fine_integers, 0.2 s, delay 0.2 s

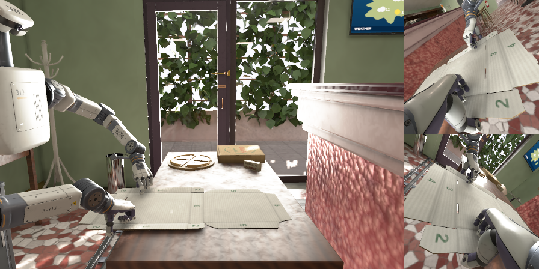R 434 -80 812, 6 15 -99, 41 90 16, 29, tips 16 16 107, 17 77 105, 6 44 74, -10 40 66, -21 39 60. L 432 201 812, 7 -14 -99, -42 89 -16, 29, tips 16 -16 107, 17 -76 105, 6 -44 74, -10 -40 66, -21 -39 60. Base. Camera 718 -921 1282, -1 98 -18, 100 1 -1
43352,-7954,81187,6588,30298,2464,2916,1590,1598,10715,1653,7666,10468,601,4362,7415,-990,4010,6603,-2144,3939,5955,43241,20145,81201,-6784,30204,-2437,2882,1577,-1619,10717,1650,-7628,10472,605,-4373,7434,-963,-4011,6616,-2148,-3916,5990,0,0,0

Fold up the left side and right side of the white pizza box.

43252,-8316,81334,6751,30990,-2643,2916,1581,1676,10664,1619,7748,10756,602,4363,7426,-980,4034,6586,-2090,3933,5889,43072,20441,81412,-6964,30909,2582,2939,1530,-1616,10722,1553,-7850,10919,606,-4375,7465,-968,-4013,6531,-2128,-3904,5944,2,1,0
